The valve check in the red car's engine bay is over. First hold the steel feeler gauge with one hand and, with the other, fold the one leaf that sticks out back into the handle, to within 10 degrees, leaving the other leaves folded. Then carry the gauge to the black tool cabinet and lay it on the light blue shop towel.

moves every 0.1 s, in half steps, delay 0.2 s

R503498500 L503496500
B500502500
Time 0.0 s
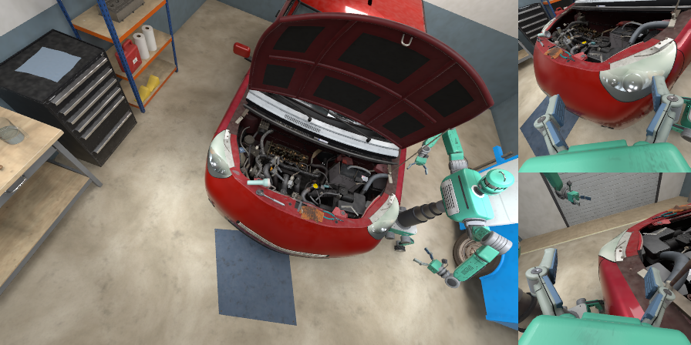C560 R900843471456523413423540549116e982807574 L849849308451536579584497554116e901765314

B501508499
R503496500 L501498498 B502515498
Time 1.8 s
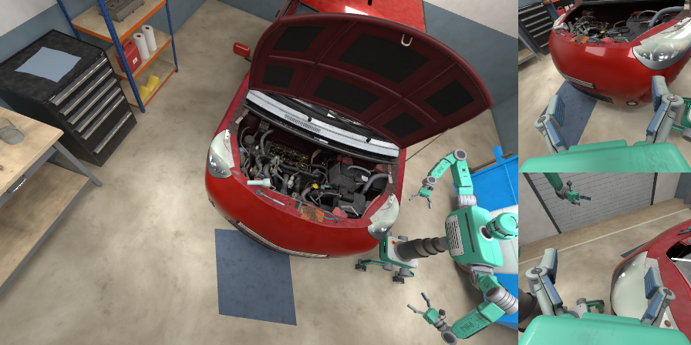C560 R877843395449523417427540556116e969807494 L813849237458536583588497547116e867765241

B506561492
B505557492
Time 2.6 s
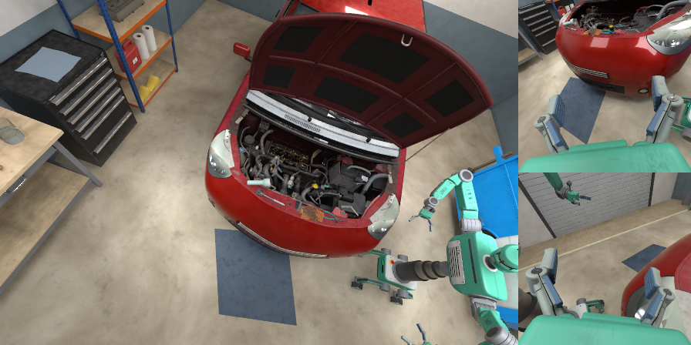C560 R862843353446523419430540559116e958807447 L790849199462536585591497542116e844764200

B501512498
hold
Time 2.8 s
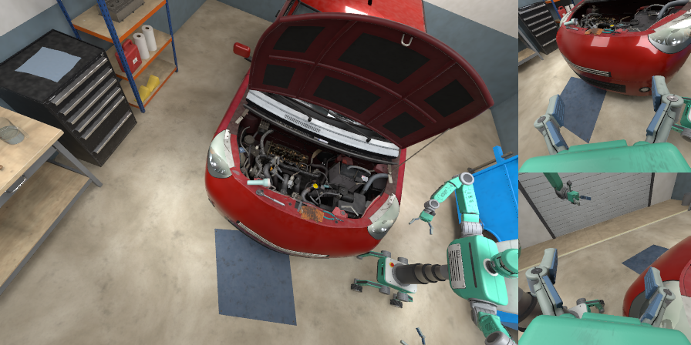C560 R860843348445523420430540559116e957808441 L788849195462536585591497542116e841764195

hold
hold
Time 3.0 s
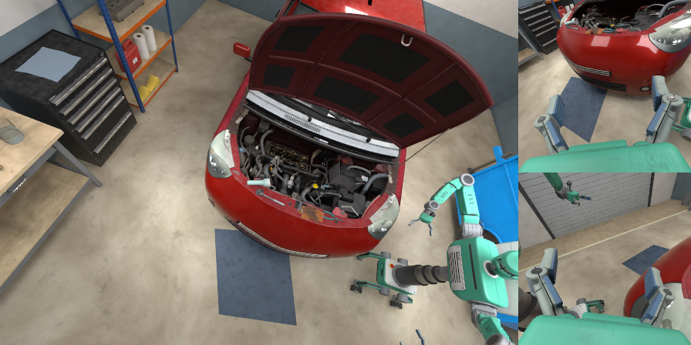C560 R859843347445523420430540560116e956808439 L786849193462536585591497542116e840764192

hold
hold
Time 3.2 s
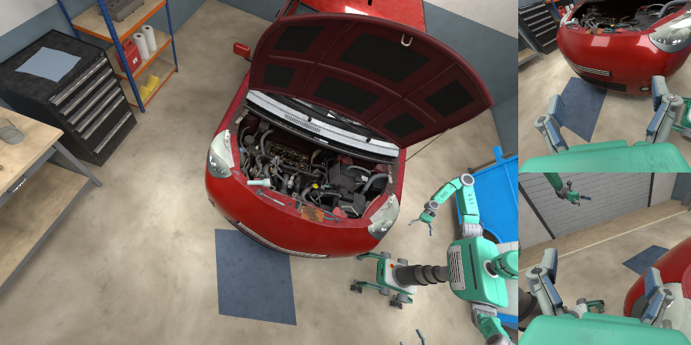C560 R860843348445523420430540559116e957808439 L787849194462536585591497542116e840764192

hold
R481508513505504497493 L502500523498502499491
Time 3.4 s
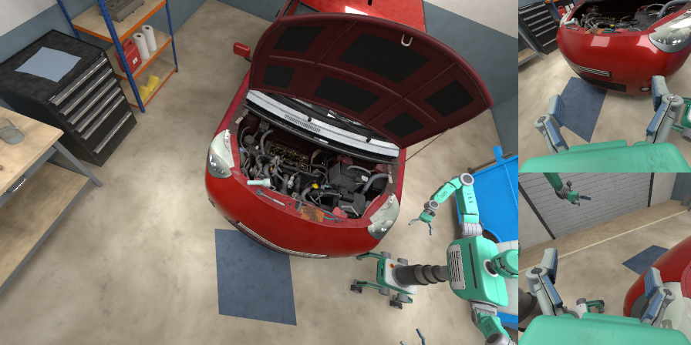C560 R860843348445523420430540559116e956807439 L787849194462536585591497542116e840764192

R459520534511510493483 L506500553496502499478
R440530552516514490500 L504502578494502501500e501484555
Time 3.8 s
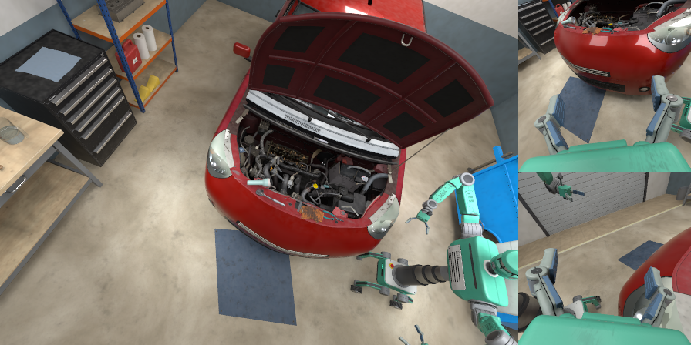C560 R853847352442529424435539565114e953804438 L787850201463537585591497541109e840763195

R425540563520518488491 L509504597494504498487e508486573
R425540563521520486500 L509504597494504498500e509490572
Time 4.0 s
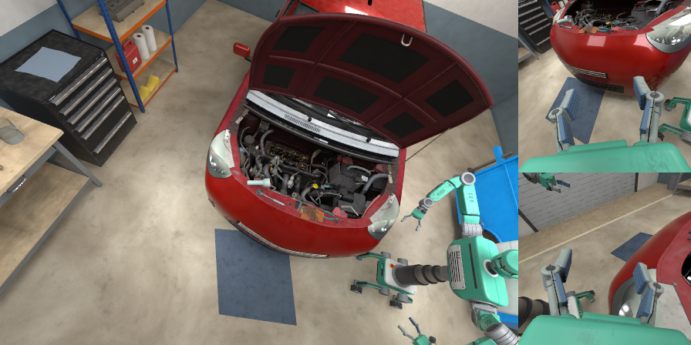C560 R845851359439538430441537572090e947799436 L788850212465540585592498539082e840761202

R425538560521520486491 L507504596493504499486e513490573
R425538560521520486500 L507504596493504499500e516494572
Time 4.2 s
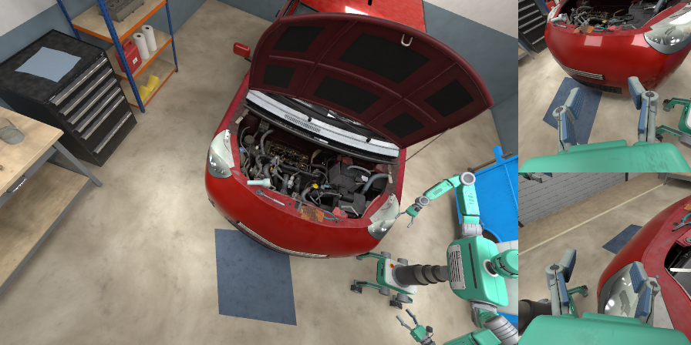C560 R836856366437546437448535578081e940794434 L788851223466542584593498538068e841760210

R425540563521520486491 L507504596494506498486e516496572
R425538560523520488500 L508504594494506498500e517498571
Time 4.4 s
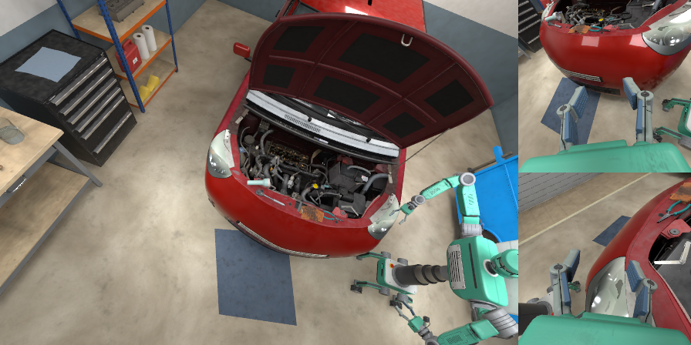C560 R828861373435554446455531584072e933789431 L789852234468545583593499537055e843758218

R425538560523520488490 L508504594493504499487e520500570
R425538560521518486500 L506504595493504499500e523502570
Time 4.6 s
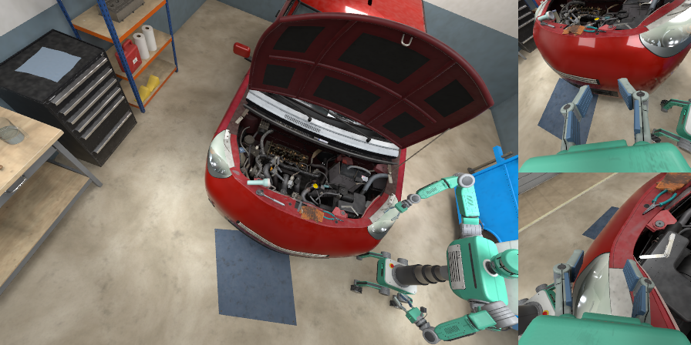C560 R819865380435561455463526589063e924784426 L789853244470547583594499534042e845758226

R425540560521520486489 L506504595494504498486e524506569
R425542558523522485500 L507504593494504498500e523502547
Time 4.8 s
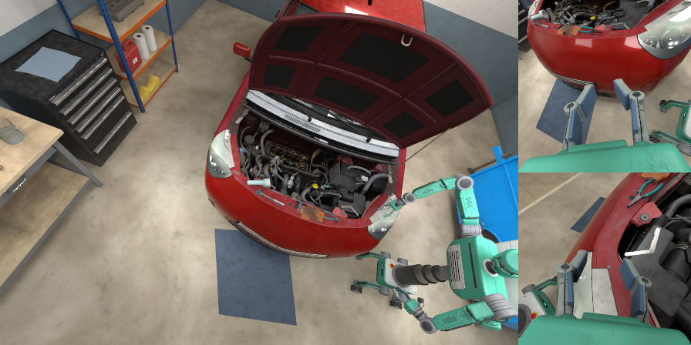C560 R811870387435568465470520593053e914781420 L790854255471550582594500533030e847758234

R427542554524522486491 L507504593493504499490e517494514
R434538547523520488500 L506504588493504499500e508492496
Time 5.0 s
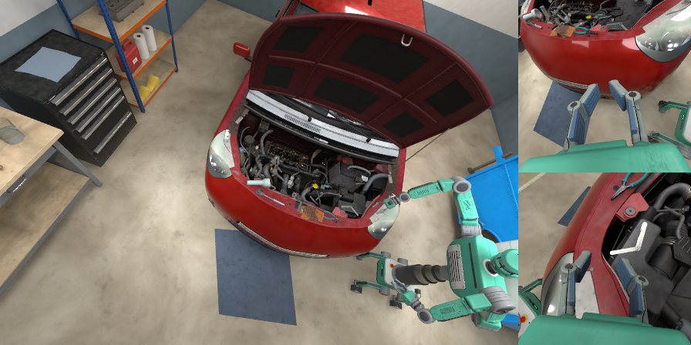C560 R802875394437574474478515596042e904780413 L790855266473552581595499532016e850758242

R440536539520518488500 L505502579494504498495e504498501
R446534528513512493500 L505500561e502504510
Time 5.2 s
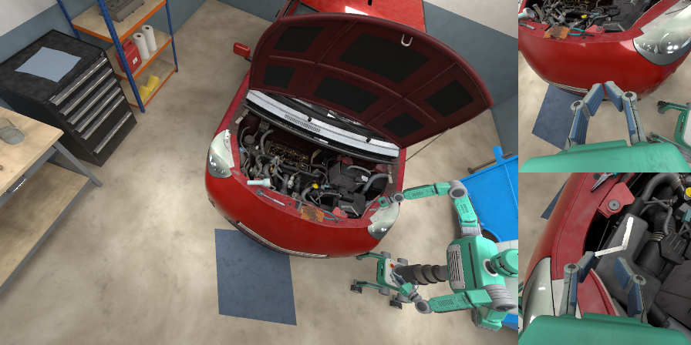C560 R794880400440579486486507599033e893780403 L791856277475555580595500530005e853757244

R452536521 L504498539497502500500e499504504
R458540517 L504496521e494502498
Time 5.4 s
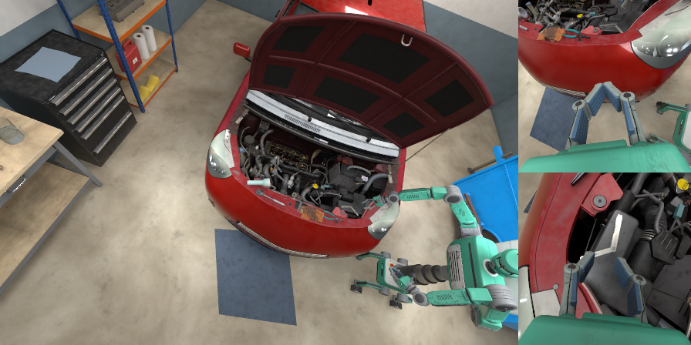C560 R787884404443582494491501600033e884783394 L791856285477557579596500529000e854756244

R457542512
R459546503
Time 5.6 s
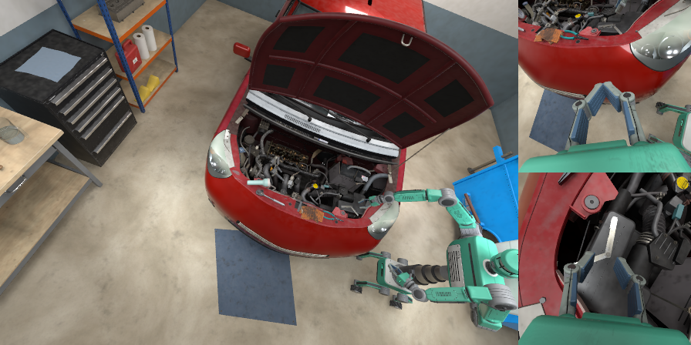C560 R782889406443582495492500600033e879789391 L791856289477558578596500528000e855756245

R463548498
R468540495
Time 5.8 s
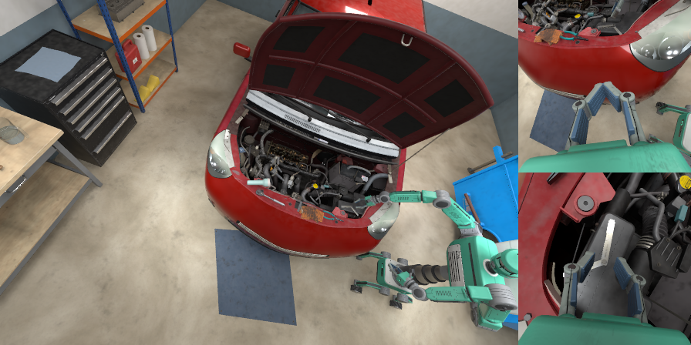C560 R777894407443582495492500600033e875796390 L792856290477558578596500528000e855756245

R475530495
R488516498
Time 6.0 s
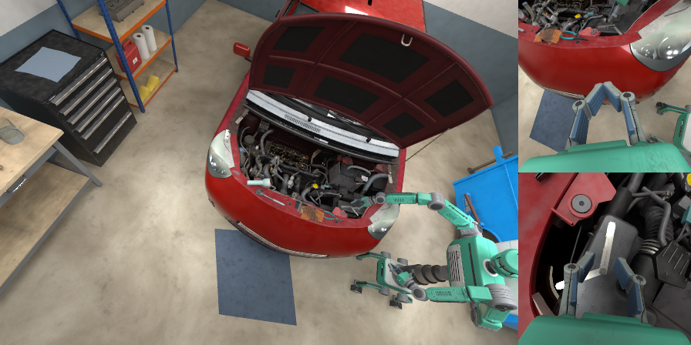C560 R773900407443582495492500600033e871804388 L791856289477558578596500528000e854756245

hold
hold
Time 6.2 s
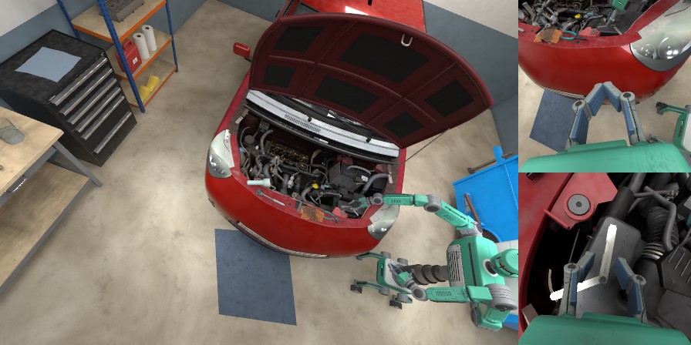C560 R770903406443582495492500600033e869810387 L791856289477558578596500528000e854756245

hold
R503496497
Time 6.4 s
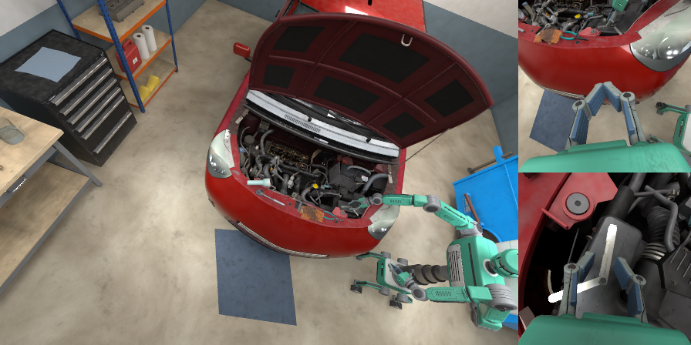C560 R770903407443582496493500600033e869811387 L791856289477558578596500528000e854756244

hold
R503494497 L503496497
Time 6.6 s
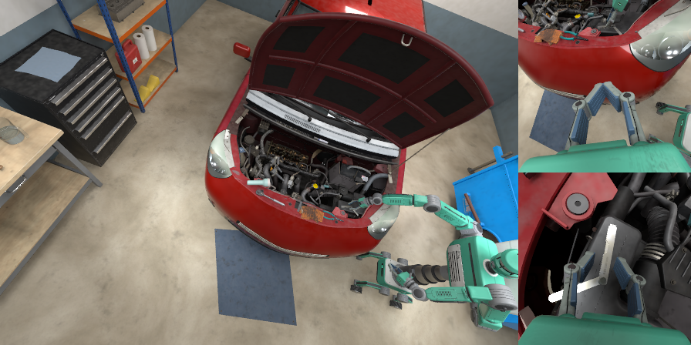C560 R770903407443582496493500600033e869811387 L792856289477558578596500528000e854756244

R504492498 L503494497
hold
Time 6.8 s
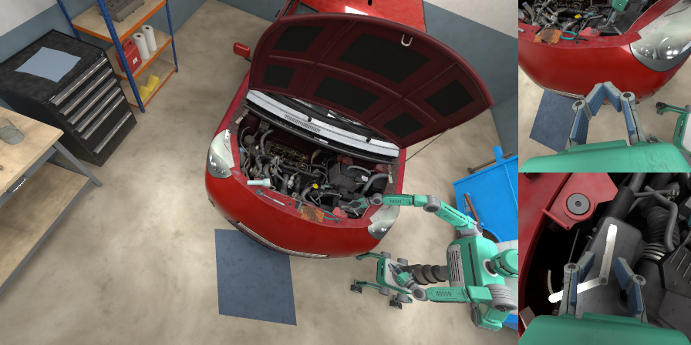C560 R770903406443582496493500600033e869811387 L791856289477558578596500528000e854756244

hold
hold
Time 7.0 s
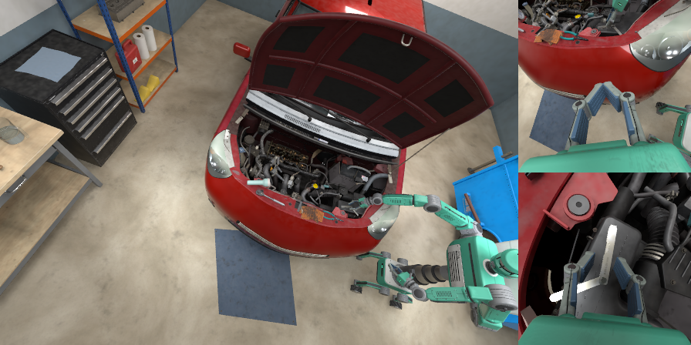C560 R770902406443582496493500600033e869810387 L792856289477558578596500528000e855756244

R503504503
R503510505
R505512504
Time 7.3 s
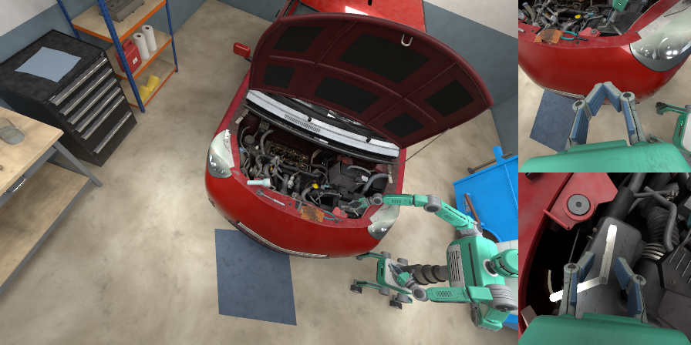C560 R770903406443582496493500600033e869810387 L792856289477558578596500528000e855756244

R502506501
R503502500
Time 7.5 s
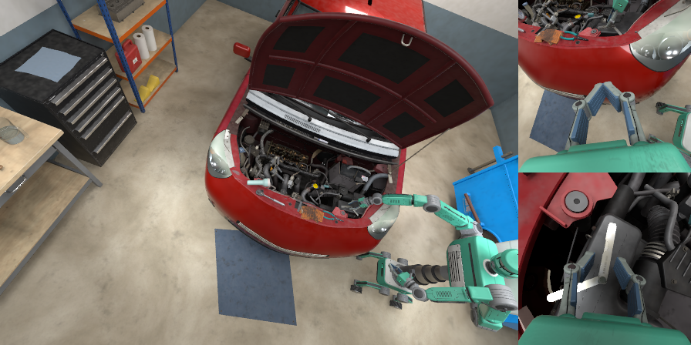C560 R770904407443582496493500600033e869812387 L792856289477558578596500528000e855756244

R503500497
R503500497500502500500
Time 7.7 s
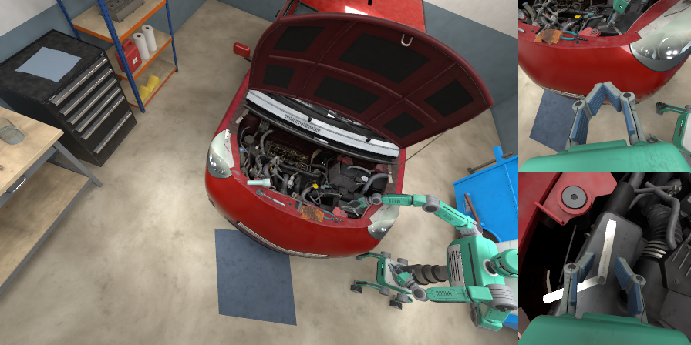C560 R770905408443582496493500600033e869813388 L792856289477558578596500528000e855756244

hold
hold
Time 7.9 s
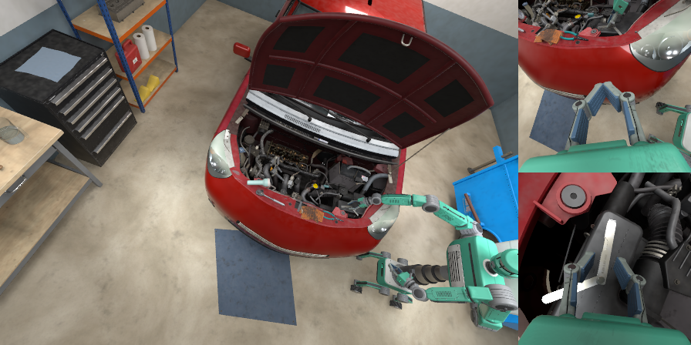C560 R771906408443582496493500600033e869813388 L792856289477558578596500528000e855756244

R503496500500500500467
hold
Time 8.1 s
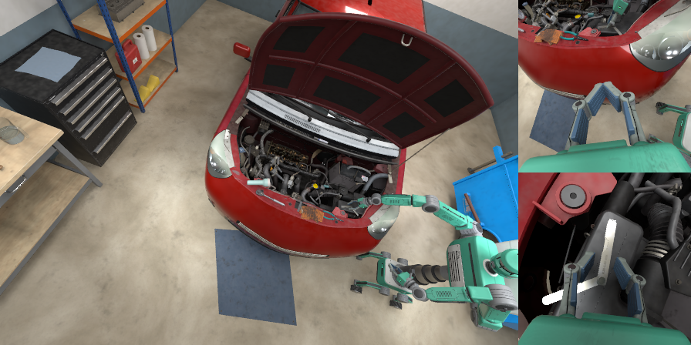C560 R770906407443582496494500600033e869813387 L792856289477558578596500528000e855756244

hold
hold
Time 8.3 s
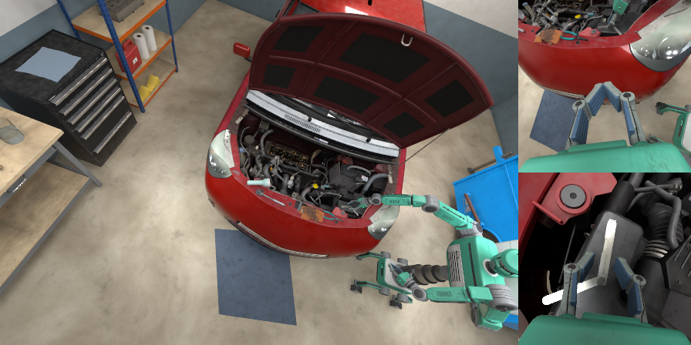C560 R770906408443582496493500600032e869813387 L792856289477558578596500528000e855756244

hold
hold
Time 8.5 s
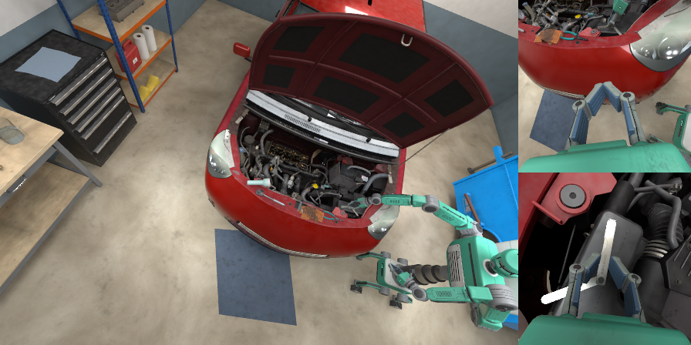C560 R770906408443582496493500600015e869813387 L792856289477558578596500528000e855756244

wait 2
R504476498
R503454497
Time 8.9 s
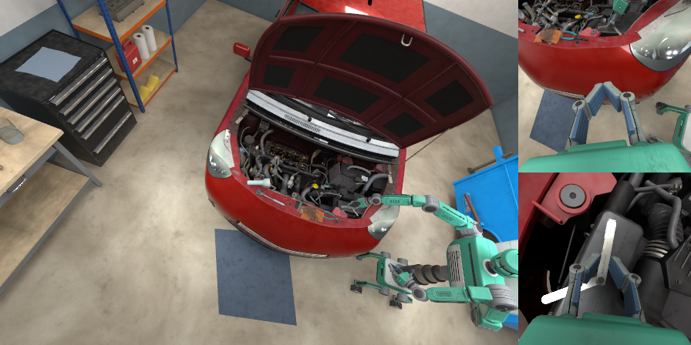C560 R770906408443582496493500600015e869813387 L792856289477558578596500528000e855756244

R503424497
R505406491
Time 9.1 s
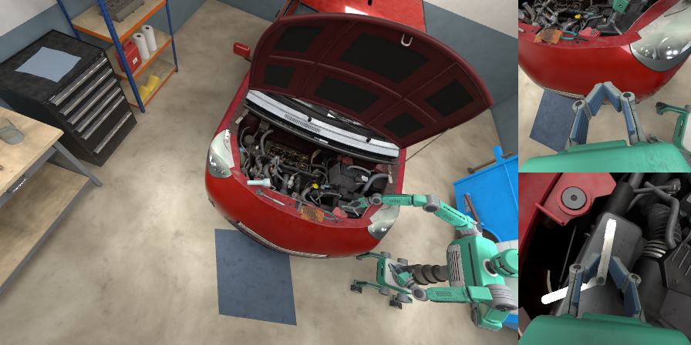C560 R771903408443582496494500600015e869812387 L791856289477558578596500528000e855756244

R504400470500498500500
R506410445501496498500
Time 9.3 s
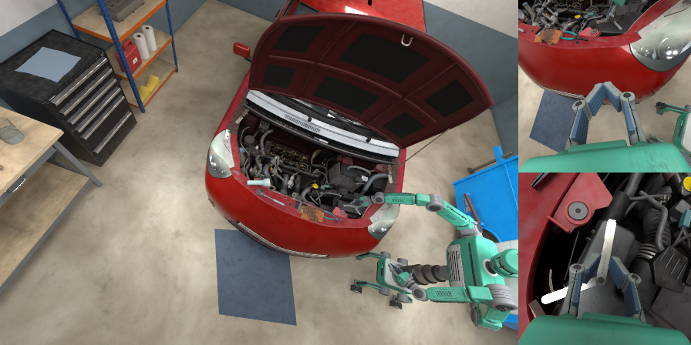C560 R771895407443582496494500600015e870806387 L792856289477558578596500528000e855756244

R507432421503494500500
R510450405500492500500 L503498500
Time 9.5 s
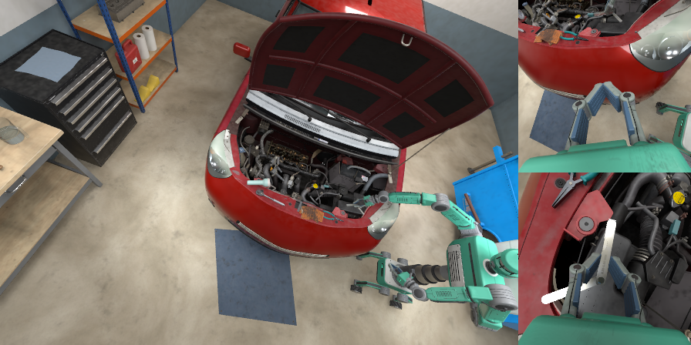C560 R771885403443582495492500600015e871797384 L792856289477558578596500528000e855756244

R511462398500492500500 L510502516
R509466397500492500500e502468453 L522508536503500500500e493508502
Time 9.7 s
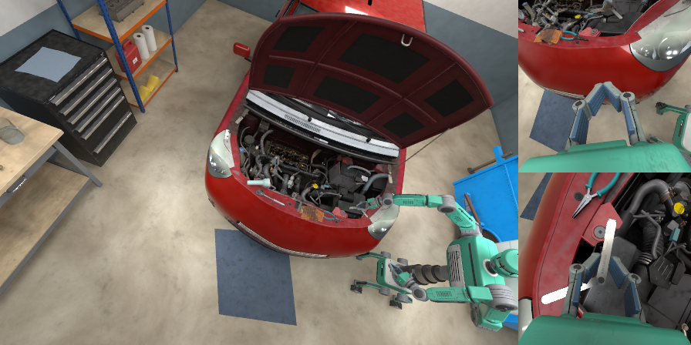C560 R772878394443582495490500599015e873789379 L792856289477558578596500528000e855756244

R509470394500492500500 L531514554504500501500e490508500
R510470395500490500500 L537516566e487510500
